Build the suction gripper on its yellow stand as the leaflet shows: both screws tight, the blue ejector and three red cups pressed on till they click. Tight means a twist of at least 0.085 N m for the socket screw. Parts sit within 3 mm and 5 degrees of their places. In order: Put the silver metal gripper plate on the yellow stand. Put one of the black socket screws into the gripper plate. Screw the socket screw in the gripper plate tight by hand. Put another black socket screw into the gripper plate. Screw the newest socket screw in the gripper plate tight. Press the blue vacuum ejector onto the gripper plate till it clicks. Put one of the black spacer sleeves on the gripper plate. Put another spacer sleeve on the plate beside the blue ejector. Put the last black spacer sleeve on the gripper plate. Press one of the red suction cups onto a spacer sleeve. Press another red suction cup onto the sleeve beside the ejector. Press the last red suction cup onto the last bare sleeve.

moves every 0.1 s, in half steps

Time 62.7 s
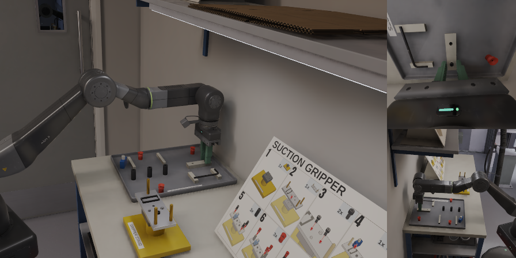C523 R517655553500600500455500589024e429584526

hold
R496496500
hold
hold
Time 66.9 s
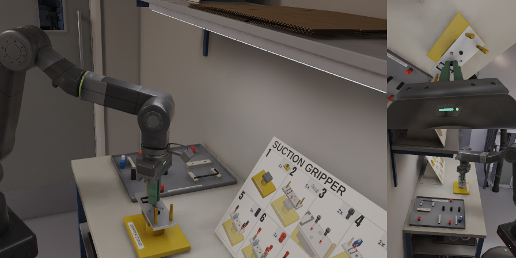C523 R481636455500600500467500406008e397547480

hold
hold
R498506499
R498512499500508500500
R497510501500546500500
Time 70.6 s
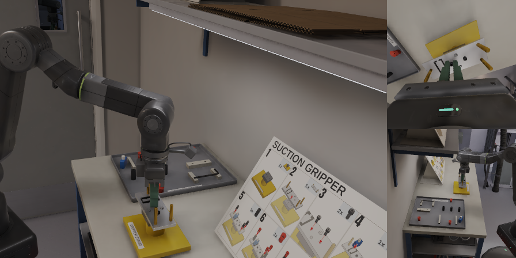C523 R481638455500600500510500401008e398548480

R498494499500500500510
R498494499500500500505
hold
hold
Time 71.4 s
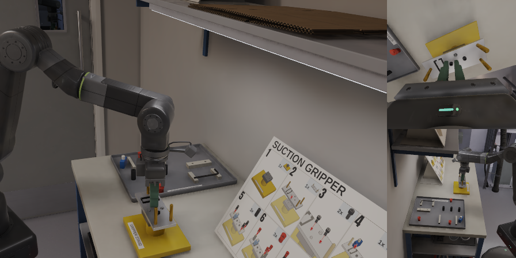C523 R481637455500600500513500401013e398547480

R497500501501412498500
R497498501501394498500
R497498501500390500500
R500498500498390499500
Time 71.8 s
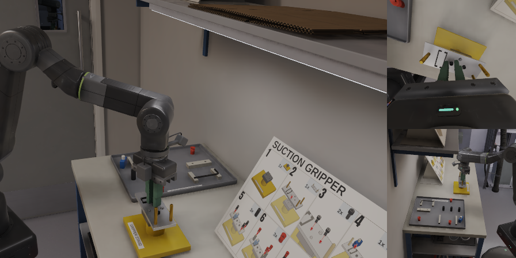C523 R481638455500600500582500443013e397547480

R500500500498390499500
R497498501500388500500
R497498501500388500500
R497498501500390500500
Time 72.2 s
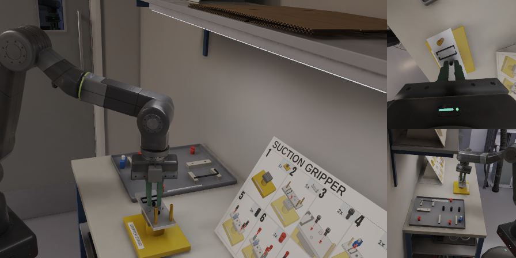C523 R481637455500600500597500524013e398547480

R497498501500390500500
R497498501500390500500
R497500501500390500500
R497500501500388500500
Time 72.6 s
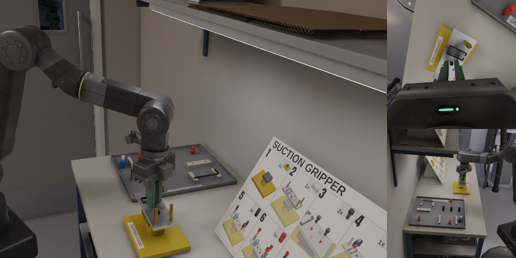C523 R481638455500600501548500588013e398547480

R500498500500388500500
R500498500498390499500
R497498501498390499500
R497498501500390500500
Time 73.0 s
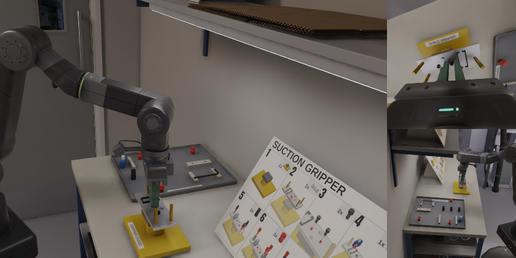C523 R481637455500600500467500594013e398547480

R497498501500390500500
R497500501500390500500
R497498501500390500500
R498498499500388500500
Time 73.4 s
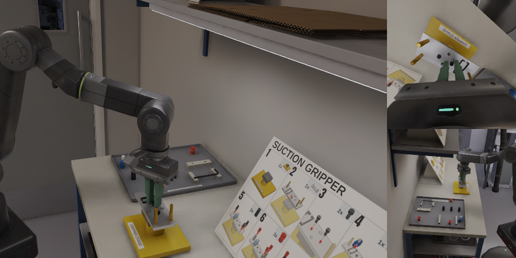C523 R481638455500600500408500539013e398547480

R500498500501388498500
R499498502501390498500
R497498501498390499500
R497498501498390499500
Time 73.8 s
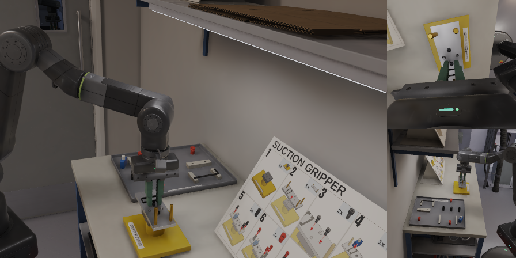C523 R481637455500600500410500457013e398547480

R497500501500390500500
R497500501500390500500
R498500499500396500500
R497498501501434498500
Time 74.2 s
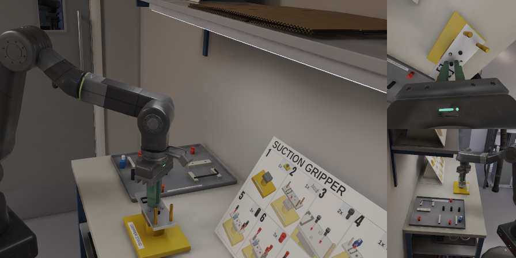C523 R481638455500600500465500406013e398548480

hold
R497498501
R500500500500500500487
hold
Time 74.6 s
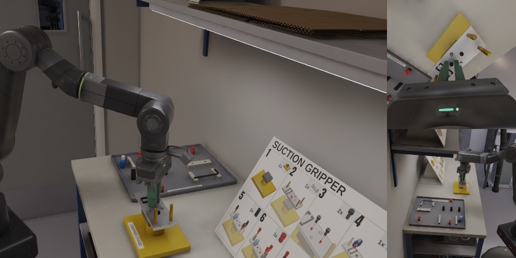C523 R481638455500600501469501405013e398547480

R497498501
hold
hold
hold
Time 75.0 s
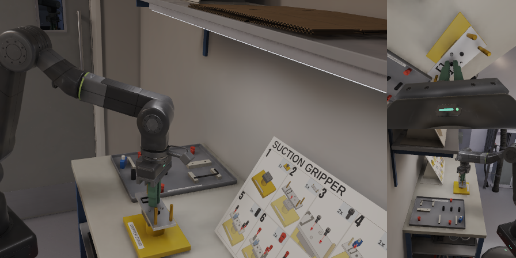C523 R481638455500600501469501405009e398547480

R497498501500508500500
R497498501500548500500
R497500501500588500500
R497500501500606500500
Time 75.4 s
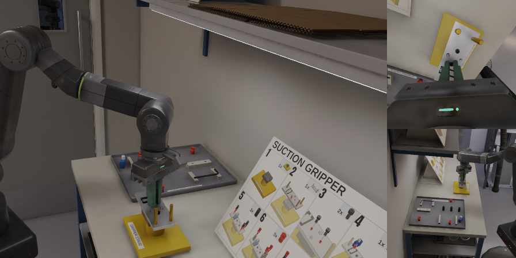C523 R481638455501600500431501428009e397547480

R497500501500610500500
R497500501502610501500
R497500501502610501500
R499500502500610500500
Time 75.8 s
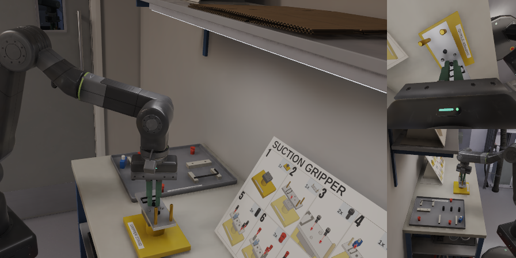C523 R481638455500600500400500503009e397547480

R499500502500610500500
R499500502500612500500
R499500502502612501500
R499500502502610501500
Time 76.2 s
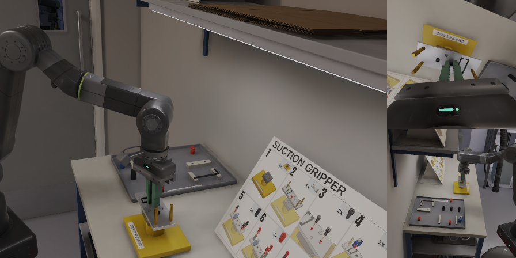C523 R481638455500600500435500576009e397547480

R502500501500610500500
R502500501500610500500
R502500501500610500500
R502500501499610497500
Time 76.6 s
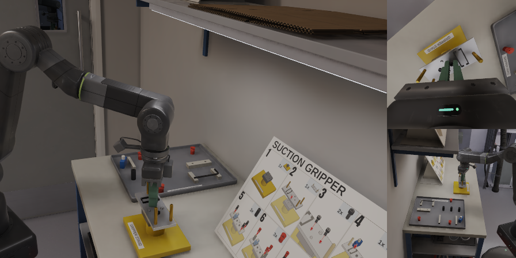C523 R481638455499600501513500599009e398548480

R503500499499612497500
R501500498501612498500
R501500498500610500500
R501500498498610499500
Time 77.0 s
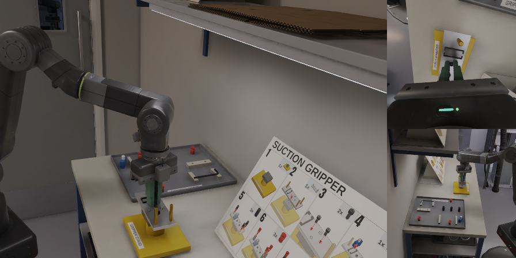C523 R481638456499600501582500557009e398548480

R501500498498610499500
R501500498498610499500
R499500497500612500500
R499498497500612500500
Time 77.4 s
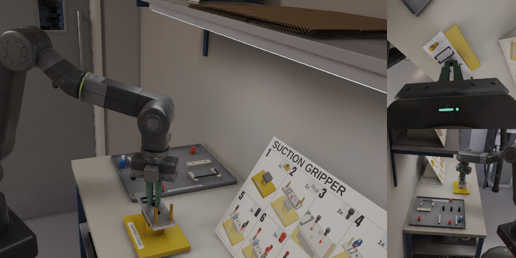C523 R481638456500600501597501477009e398548480

R499498497498610499500
R499498497498610499500
R499498497498612499500
R496496498498612499500
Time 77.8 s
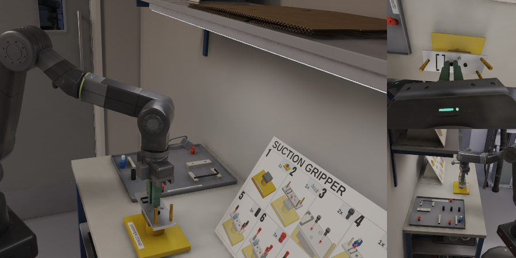C523 R481638456500600501548501412008e398548480

R496496498500602500500
R496496498500564500500
hold
hold
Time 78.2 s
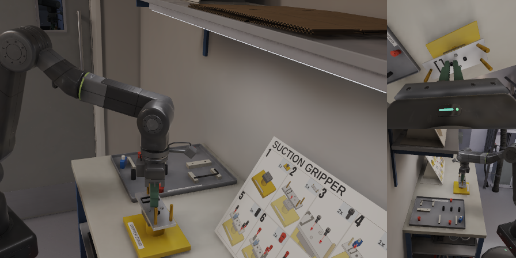C523 R481638455500600501511501401008e398547480

hold
R496496498500500500510
R496496498500500500505
hold
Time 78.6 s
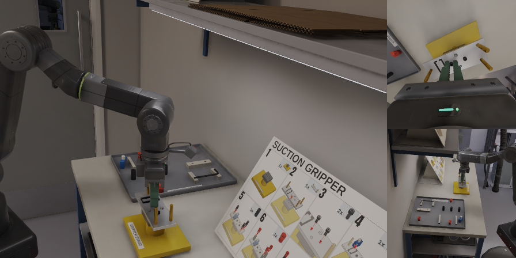C523 R481638455500600501510501401014e398547480

hold
hold
hold
R499498502498474499500
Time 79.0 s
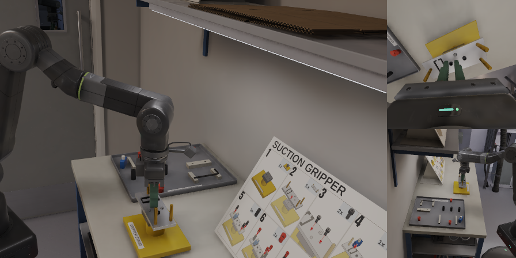C523 R481638455500600501513501401013e397547480

R499498502498430499500
R497498501500400500500
R497500501500390500500
R497500501500390500500
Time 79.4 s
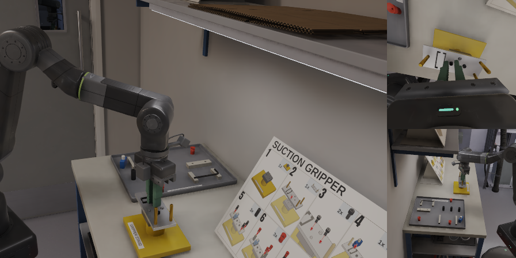C523 R481638455500600500576500435013e397547480

R497498501500390500500
R500498500500390500500
R500498500500390500500
R497498501500388500500
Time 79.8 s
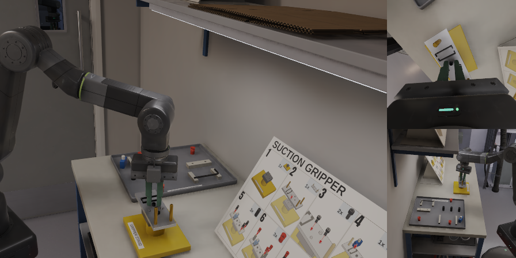C523 R481638455500600500599500513013e398548480

R497498501501388498500
R497498501501390498500
R498498499498390499500
R497498501498390499500
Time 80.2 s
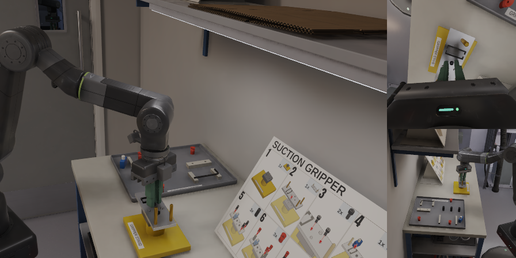C523 R481637455500600500556500583013e397547480

R497500501500390500500
R497500501500390500500
R500498500500390500500
R499498502498390499500
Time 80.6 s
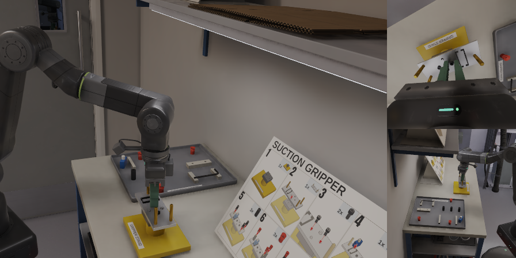C523 R481637455500600501477499597013e398547480

R497498501498390499500
R497498501500388500500
R498498499500388500500
R498500499500390500500
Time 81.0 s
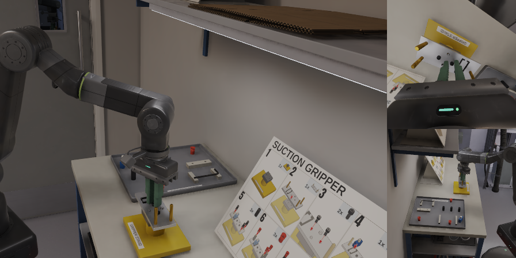C523 R481638455500600500412500548013e398547480

R497498501500390500500
R499498502501390498500
R499498502499390497500
R497498501498390499500
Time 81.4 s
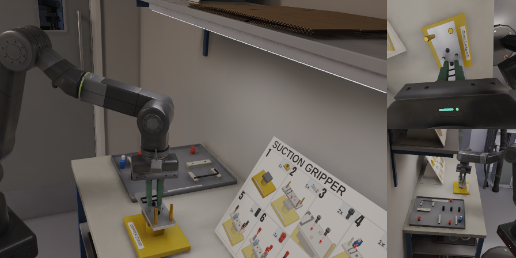C523 R481637455500600500406500467013e398547480

R497498501500390500500
R497500501500390500500
R498500499500390500500
R497500501500414500500
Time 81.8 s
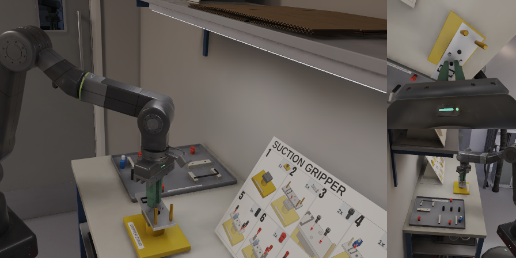C523 R481638455499600500459500409013e398548480

R497500501501458498500
hold
hold
R500498500500500500486
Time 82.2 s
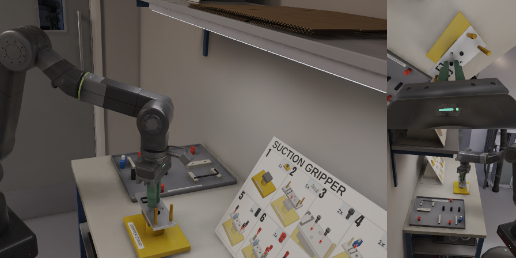C523 R481638455500600501468501405013e397547480

hold
hold
hold
R497498501498526499500
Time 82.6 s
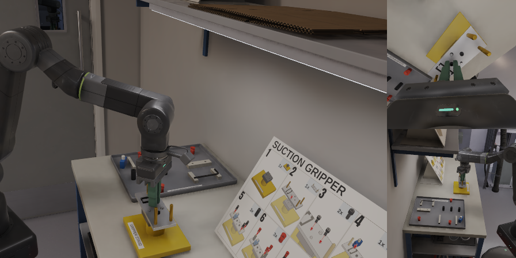C523 R481638455500600501466501406008e398548480

R497500501500570500500
R497500501500600500500
R497500501500610500500
R497500501500610500500
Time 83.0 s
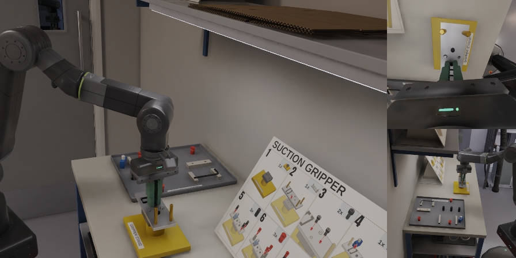C523 R481638455500600500412500453008e397547480

R497500501502610501500
R499500502502610501500
R499500502500610500500
R499500502500610500500
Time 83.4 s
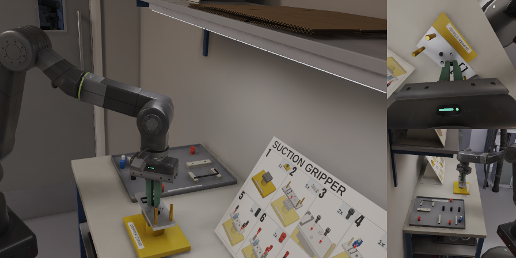C523 R481638455500600500406500534008e398547480

R499500502500612500500
R499500502500612500500
R500500500500610500500
R502500501500610500500
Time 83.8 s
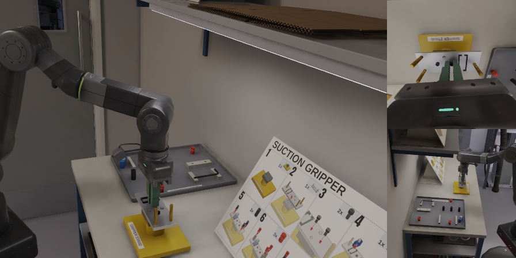C523 R481638455500600500462500593008e398547480

R502500501500610500500
R502500501501610498500
R502500501501610498500
R501500498499610497500
